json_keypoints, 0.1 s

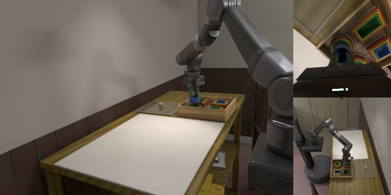R 541 -393 920, 0 0 -100, -55 -83 0, 24. Base. Camera 70 786 1243, 54 -81 -24, -84 -54 -6
{"arm": {"points": [540.7, -393.4, 1040.4, 552.8, -374.9, 920.3, 528.2, -411.9, 920.4]}, "base": [0.0, 0.0, 0.000]}

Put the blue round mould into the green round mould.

{"arm": {"points": [540.6, -393.0, 1037.2, 553.2, -374.1, 917.2, 528.0, -412.1, 917.2]}, "base": [0.0, -0.2, 0.000]}
